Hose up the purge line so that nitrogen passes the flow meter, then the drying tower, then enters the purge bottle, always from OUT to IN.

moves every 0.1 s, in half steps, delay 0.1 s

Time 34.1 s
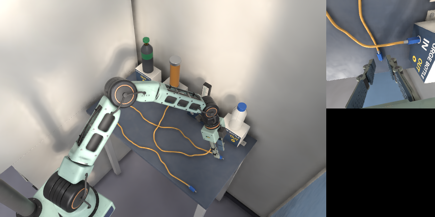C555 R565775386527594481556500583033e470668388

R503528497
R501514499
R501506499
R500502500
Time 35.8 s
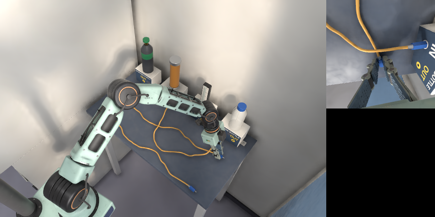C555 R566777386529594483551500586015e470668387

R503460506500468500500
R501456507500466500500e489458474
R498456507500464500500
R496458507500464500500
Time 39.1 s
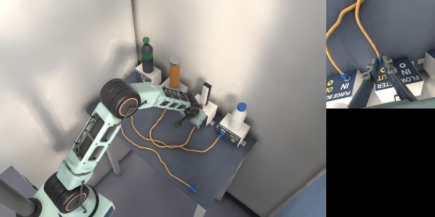C555 R544773423521594526425499566015e473651368

R508500509500502497500
R507500507
R507500510
R510500510
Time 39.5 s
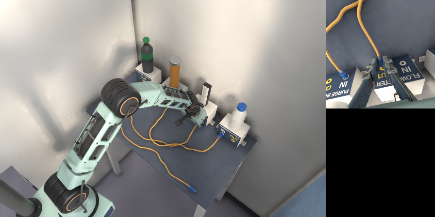C555 R545774425523594525425500566015e473652370

R511498512
R514496514503500497500
R515494519
R519492523504500496500
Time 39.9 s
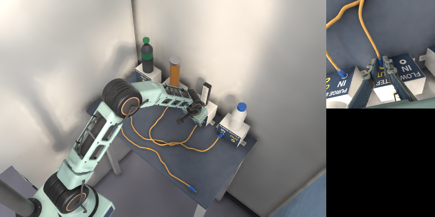C555 R546774426522594525425500566015e473654371

R523492527506500494500
R526490530
R529490533509500492500
R525490529
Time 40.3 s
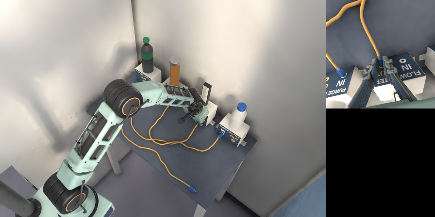C555 R547774427521595524425500566015e474655372

hold
R515494519507500493500
R507498507506500494500
R500498500504500496500
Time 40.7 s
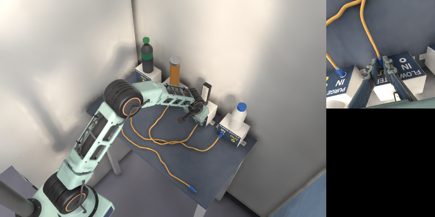C555 R547774427521595525425500566015e474654371

R497500497501500499500
R497500497
hold
hold
R497500497500500500517
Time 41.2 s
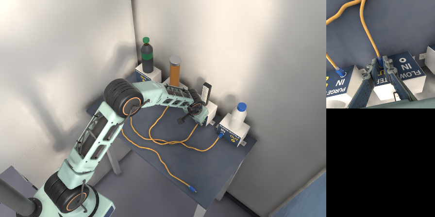C555 R547774427522594526425500566015e474653371

hold
hold
hold
hold
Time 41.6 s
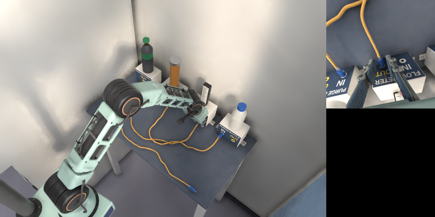C555 R547774426522594526425500566032e474653371

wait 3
R490476490500498500500
R476452484500492500500
R452438488500482500500
R429446499500472500500
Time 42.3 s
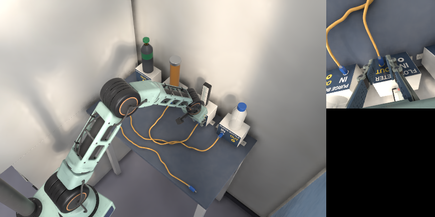C555 R543767424521594527422500563032e469646365

R412466518499468501500
R403486535499466501500e463476494
R400498543499466501500
R399500545500466500500
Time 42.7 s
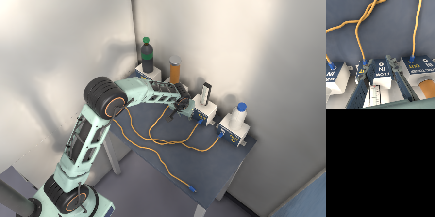C555 R524761429514594531409500542032e461640362

R400500543500466500500
R401500545499466501500
R401500545499466501500
R400500546499466501500
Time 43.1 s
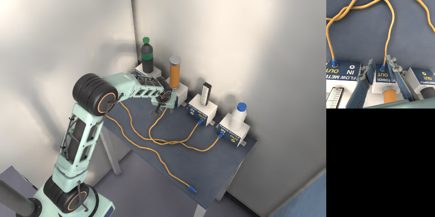C555 R502761439506594533402500518032e456638363

R401500545500466500500
R400500546501466501500
R399500545501466501500
R401500545500466500500
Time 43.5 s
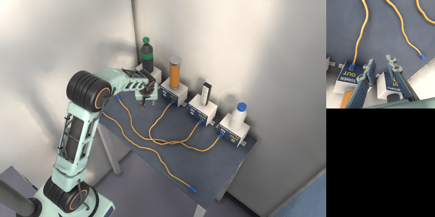C555 R480761449498594533400500492032e452638366

R401500545499466501500
R403504543499466501500
R407512548501468501500
R414520549501470501500
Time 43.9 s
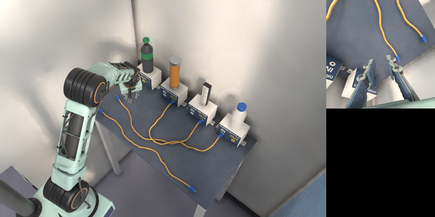C555 R459761459489595531406500467032e449641372

R433528542500474500500
R453530534500480500500
R474518519
R494504506501498501500
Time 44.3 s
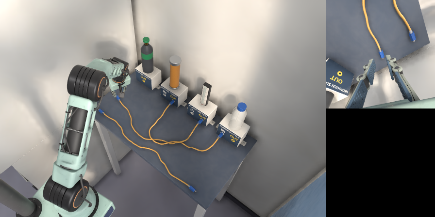C555 R446767467484595528413500451032e448646380

hold
hold
R498522504
R496544507
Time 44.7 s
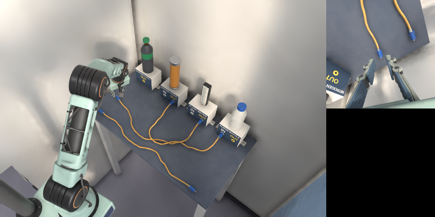C555 R446767468484594529413500451032e449647380

R496552510
R496546507
R498538504
R500526503
